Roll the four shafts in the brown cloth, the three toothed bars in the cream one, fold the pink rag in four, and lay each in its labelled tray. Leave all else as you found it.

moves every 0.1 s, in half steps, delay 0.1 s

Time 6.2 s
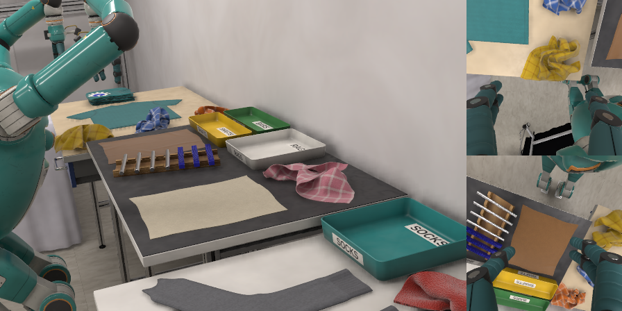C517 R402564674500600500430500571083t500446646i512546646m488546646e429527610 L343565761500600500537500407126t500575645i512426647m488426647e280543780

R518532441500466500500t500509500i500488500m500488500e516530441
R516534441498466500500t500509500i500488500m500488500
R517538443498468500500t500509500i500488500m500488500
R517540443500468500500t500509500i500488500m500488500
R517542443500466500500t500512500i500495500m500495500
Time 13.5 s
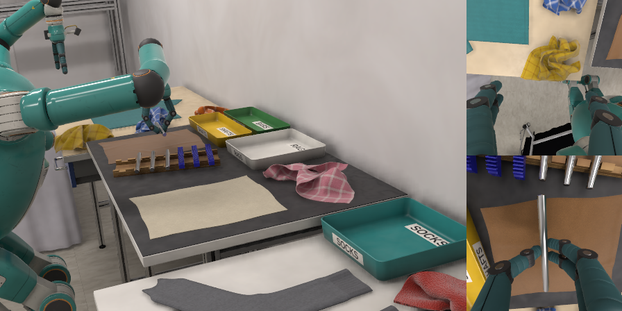C517 R436606680500600499405500470006t500488645i512511646m488511646e441562607 L343565761500600500537500407126t500575645i512426647m488426647e280543780

R530530557502494498500
R526536544
R516536529502498500500
R510532516
R503520505e500504500
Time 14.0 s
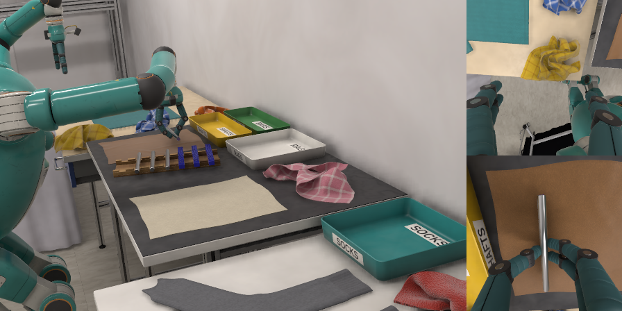C517 R443615693500600500406499466006t500488645i512511646m488511646e439567620 L343565761500600500537500407126t500575645i512426647m488426647e280543780

hold
R500498500
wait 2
R500502500
R500506500
R498508500
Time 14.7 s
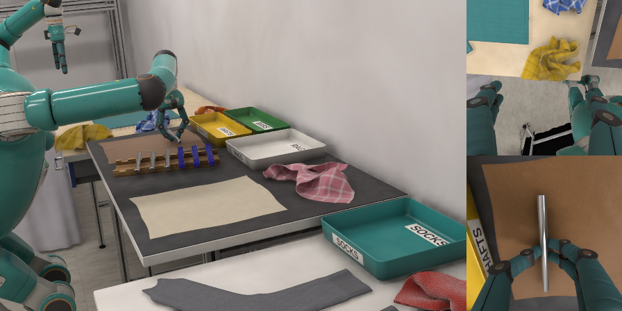C517 R443616693500600500406500467006t500488645i512511646m488511646e439567620 L343565761500600500537500407126t500575645i512426647m488426647e280543780

R498508500
R498506500500498498500
R500506500
R500500500500500500500
hold
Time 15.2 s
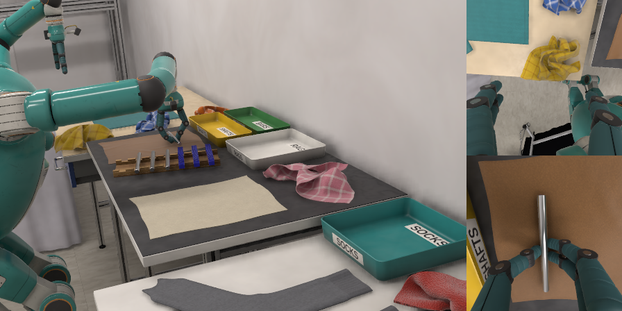C517 R443618693501600500406501466006t500488645i512511646m488511646e439568620 L343565761500600500537500407126t500575645i512426647m488426647e280543780

hold
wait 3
Rt500516492i500488495m500488495
R502498500t500507496i500496497m500496497
Rt500496500i500504500m500505500
Rt500492500i500507500m500507500
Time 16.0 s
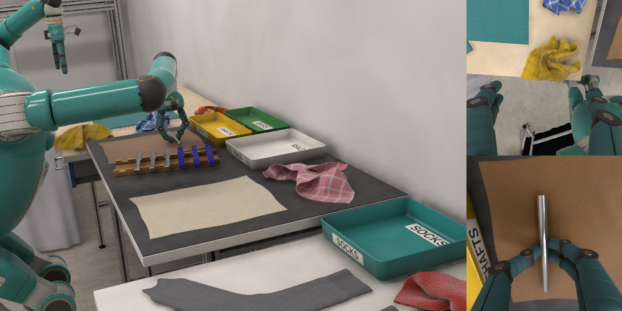C517 R443618693500600500406500466007t500488645i512512646m488512646e439568620 L343565761500600500537500407126t500575645i512426647m488426647e280543780

Rt500491501i500507501m500507501
Rt500494501
Rt500498500i500502500m500502500
hold
R500496500t500501500
R500478500
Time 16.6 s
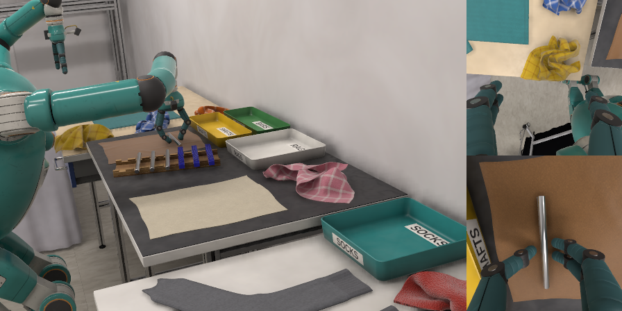C517 R443618693500600500406500466023t500479645i512519646m488519646e439568620 L343565761500600500537500407126t500575645i512426647m488426647e280543780

R500460498
R496456493500502500500
R492466483500504500500
R488474462500506500500
R482480443500506500500
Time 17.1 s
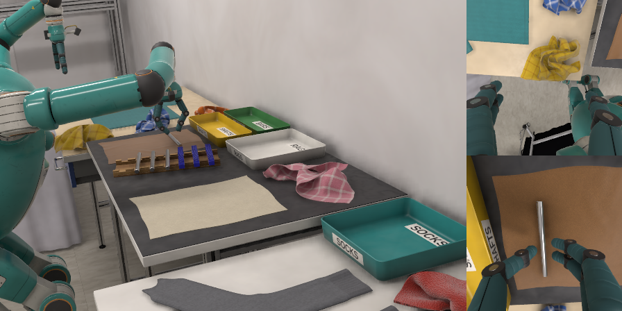C517 R443609691501600500405501467022t500480645i512519646m488519646e439564619 L343565761500600500537500407126t500575645i512426647m488426647e280543780

R474484424498506502500
R469486412498508502500e504488420
R470490406500508502500
R470492406500508500500
R473498410498506500500
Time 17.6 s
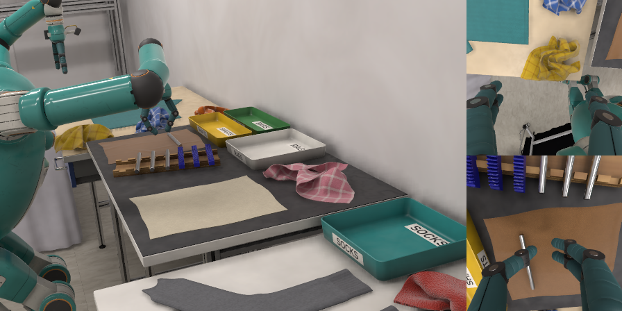C517 R436605671500600500404500474022t500480645i512519646m488519646e441562599 L343565761500600500537500407126t500575645i512426647m488426647e280542779

R476498417498506502500
R478500417498508502500
R478502415500508500500
R478506415500508500500
R481508418498508502500e460484415
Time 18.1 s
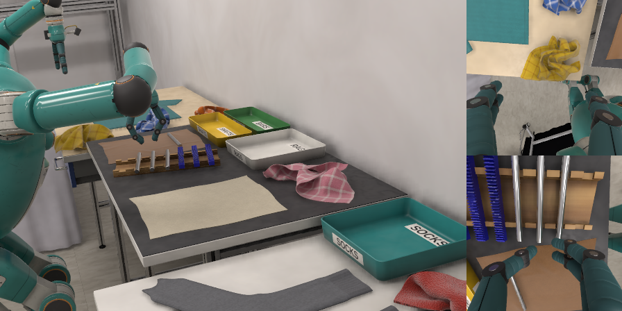C517 R429605648501600500402501480022t500480645i512519646m488519646e436561575 L343565761500600500537500407126t500575645i512426647m488426647e280542779

R483510430498508502500
R487514446500508500500
R491522465
R496526482
R499518494
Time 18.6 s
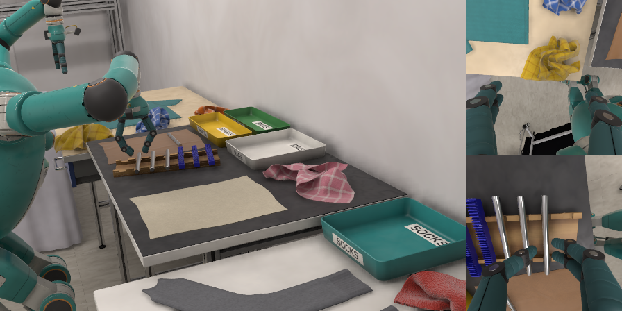C517 R425608631501600500401501487022t500480645i512519646m488519646e427558557 L343565761500600500537500407126t500575645i512426647m488426647e280543780

hold
R500502500
hold
hold
R500504500
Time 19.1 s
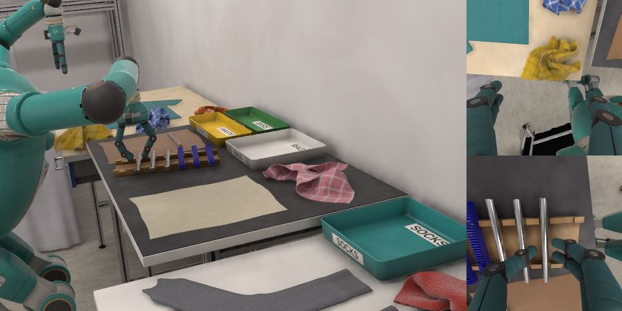C517 R425611630500600500401500487022t500480645i512519646m488519646e426559556 L343565761500600500537500407126t500575645i512426647m488426647e280543780

R500508500
R500512500
R500512500500502502500
R500512502
R500512502
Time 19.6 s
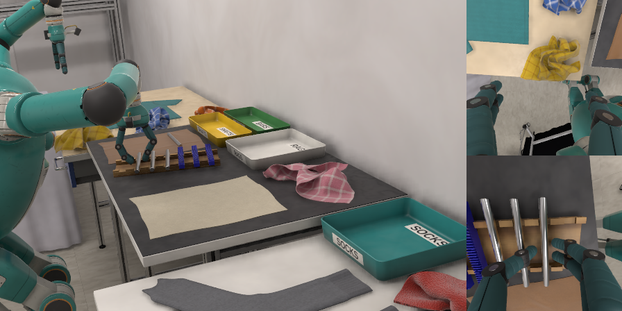C517 R425613630499600500401499488022t500480645i512519646m488519646e426560556 L343565761500600500537500407126t500575645i512426647m488426647e280543780

R500512500
R500510500
R500508500
hold
hold
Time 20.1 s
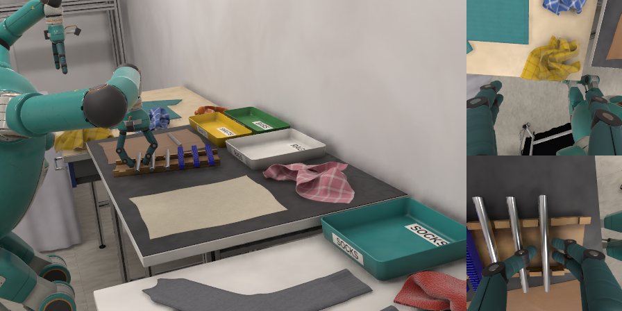C517 R425616630499600500401499488022t500480645i512519646m488519646e427561556 L343565761500600500537500407126t500575645i512426647m488426647e280543780

Rt500501500
Rt500505500i500496500m500496500
hold
Rt500505500i500496500m500496500
Rt500505500i500496500m500496500
Rt500505500i500496500m500496500
Rt500505500i500495500m500496500
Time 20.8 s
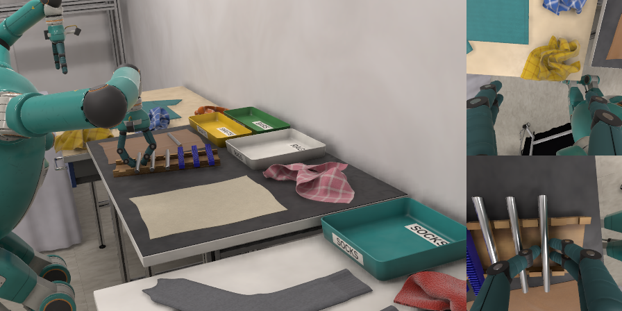C517 R425616630499600500401499488011t500486645i512515646m488515646e427561556 L343565761500600500537500407126t500575645i512426647m488426647e280543780

Rt500501500i500499500m500499500
Rt500508496i500494497m500494497
Rt500515492i500489495m500489495
Rt500519490i500486494m500486494
hold
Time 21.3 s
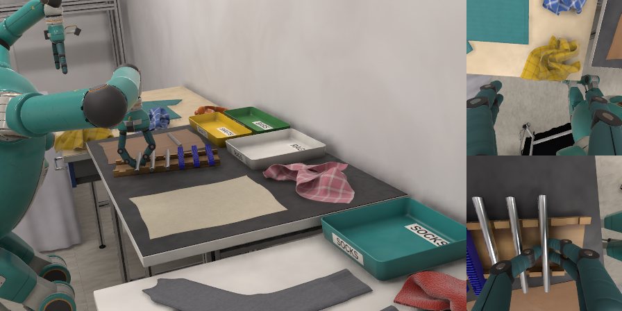C517 R425616630499600500401499488006t500489645i512513646m488513646e427561556 L343565761500600500537500407126t500575645i512426647m488426647e280543780

Ri500486494m500486494
hold
hold
R500476500
R500454502
R503452516501496496500
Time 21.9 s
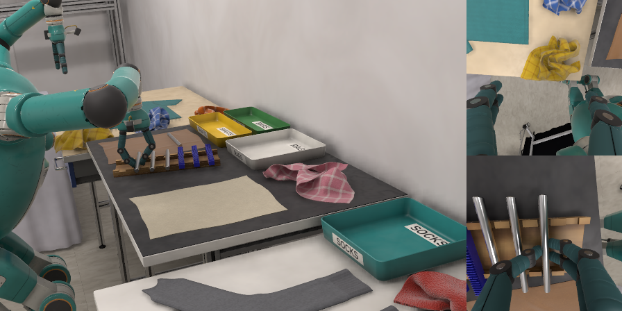C517 R425615630499600500401499488005t500490645i512513646m488513646e426561556 L343565761500600500537500407126t500575645i512426647m488426647e280543780

R505464536500494492500
R511472563501492487500
R516476587501490487500e547502588
R519484600501490487500e545498605
R520490604503492487500
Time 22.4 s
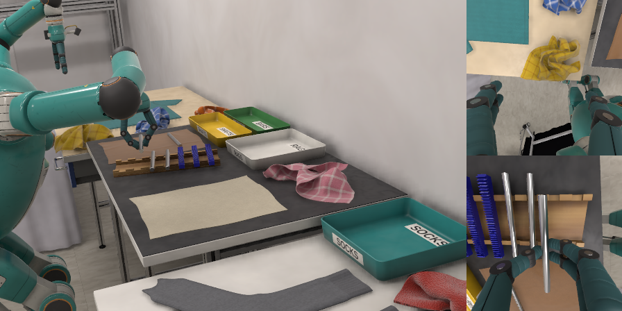C517 R427605643507600501402507482005t500490645i512513646m488513646e434559570 L343565761500600500537500407126t500575645i512426647m488426647e280543780

R521496598503492487500
R519500592505490485500
R520504594505490485500
R518508594505490485500
R519514592505492485500
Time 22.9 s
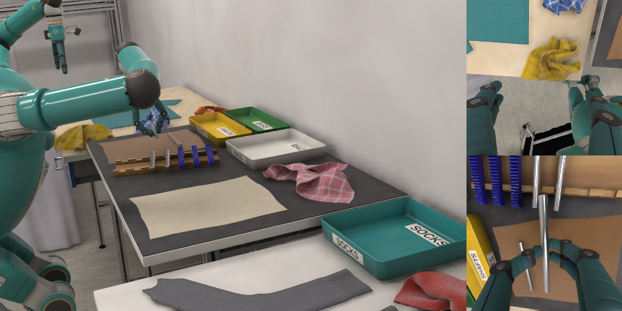C517 R433604669519598505405520474005t500490645i512513646m488513646e440560596 L343565761500600500537500407126t500575645i512426647m488426647e280543780

R520518584507492484500
R518524568507492484500
R517530550505492487500
R511534530
R507534515
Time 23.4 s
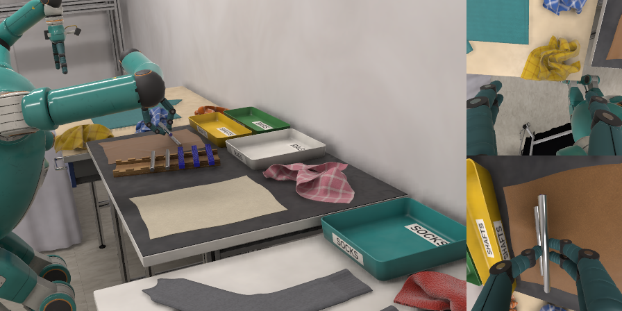C517 R438610689531594511411533468005t500490645i512513646m488513646e440564613 L343565761500600500537500407126t500575645i512426647m488426647e280543780

R503522505
hold
hold
hold
R500502500
R500504500
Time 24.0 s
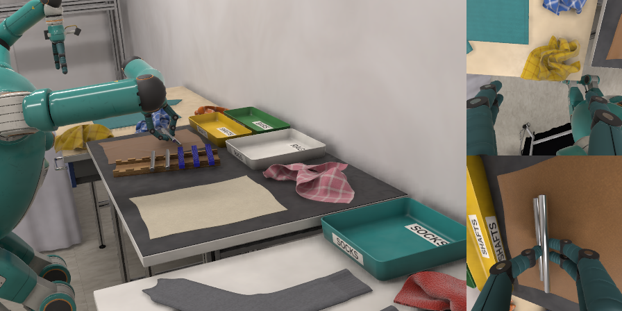C517 R439615692532594512412534468005t500490645i512513646m488513646e440567614 L343565761500600500537500407126t500575645i512426647m488426647e280543780

R500506498
R498506498
hold
hold
hold
